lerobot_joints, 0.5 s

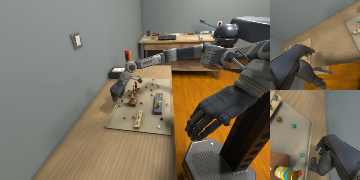R joints 34 77 -81 46 87 -48 -48, 717 -262 874, 23 -20 -95, 67 74 0, 12, tips 18 28 107, 17 66 108, 7 43 74, -10 40 66, -21 39 59. L joints -49 96 60 116 -75 -99 -63, 443 230 1088, 0 0 -100, -100 0 0, 96, tips 15 12 123, 21 -106 124, 4 -106 125, -13 -107 122, -28 -104 102. Torso joints 539. Base. Camera 669 457 1402, -9 -83 -55, -98 15 -8
{"right_j1.pos": 34.1, "right_j2.pos": 76.9, "right_j3.pos": -81.4, "right_j4.pos": 45.9, "right_j5.pos": 87.4, "right_j6.pos": -47.7, "right_j7.pos": -48.0, "right_grip.pos": 12, "right_thumb_x.pos": 17.6, "right_thumb_y.pos": 27.7, "right_thumb_z.pos": 106.5, "right_index_x.pos": 17.3, "right_index_y.pos": 65.8, "right_index_z.pos": 107.9, "right_middle_x.pos": 6.7, "right_middle_y.pos": 43.0, "right_middle_z.pos": 74.1, "right_ring_x.pos": -9.8, "right_ring_y.pos": 40.3, "right_ring_z.pos": 65.9, "right_little_x.pos": -21.5, "right_little_y.pos": 39.4, "right_little_z.pos": 59.5, "left_j1.pos": -48.8, "left_j2.pos": 96.5, "left_j3.pos": 60.0, "left_j4.pos": 116.3, "left_j5.pos": -74.7, "left_j6.pos": -99.1, "left_j7.pos": -63.1, "left_grip.pos": 100, "left_thumb_x.pos": 15.1, "left_thumb_y.pos": 12.0, "left_thumb_z.pos": 123.1, "left_index_x.pos": 21.1, "left_index_y.pos": -105.7, "left_index_z.pos": 124.2, "left_middle_x.pos": 4.0, "left_middle_y.pos": -106.2, "left_middle_z.pos": 125.3, "left_ring_x.pos": -12.5, "left_ring_y.pos": -106.9, "left_ring_z.pos": 121.5, "left_little_x.pos": -28.1, "left_little_y.pos": -104.4, "left_little_z.pos": 102.2, "t1.pos": 539.2, "forward.pos": 0.0, "left.pos": 0.0, "turn_left.pos": 0.0}

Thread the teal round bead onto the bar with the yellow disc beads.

{"right_j1.pos": 32.0, "right_j2.pos": 72.0, "right_j3.pos": -80.2, "right_j4.pos": 40.9, "right_j5.pos": 86.5, "right_j6.pos": -43.5, "right_j7.pos": -54.4, "right_grip.pos": 12, "right_thumb_x.pos": 17.6, "right_thumb_y.pos": 27.2, "right_thumb_z.pos": 106.3, "right_index_x.pos": 17.0, "right_index_y.pos": 65.8, "right_index_z.pos": 107.8, "right_middle_x.pos": 6.7, "right_middle_y.pos": 43.0, "right_middle_z.pos": 74.3, "right_ring_x.pos": -9.8, "right_ring_y.pos": 40.3, "right_ring_z.pos": 65.2, "right_little_x.pos": -20.9, "right_little_y.pos": 39.5, "right_little_z.pos": 59.0, "left_j1.pos": -48.8, "left_j2.pos": 96.5, "left_j3.pos": 60.0, "left_j4.pos": 116.3, "left_j5.pos": -74.7, "left_j6.pos": -99.1, "left_j7.pos": -63.1, "left_grip.pos": 100, "left_thumb_x.pos": 15.1, "left_thumb_y.pos": 12.0, "left_thumb_z.pos": 123.1, "left_index_x.pos": 21.1, "left_index_y.pos": -105.7, "left_index_z.pos": 124.2, "left_middle_x.pos": 4.0, "left_middle_y.pos": -106.2, "left_middle_z.pos": 125.3, "left_ring_x.pos": -12.5, "left_ring_y.pos": -106.9, "left_ring_z.pos": 121.5, "left_little_x.pos": -28.1, "left_little_y.pos": -104.4, "left_little_z.pos": 102.2, "t1.pos": 539.2, "forward.pos": 0.0, "left.pos": 0.0, "turn_left.pos": 0.0}
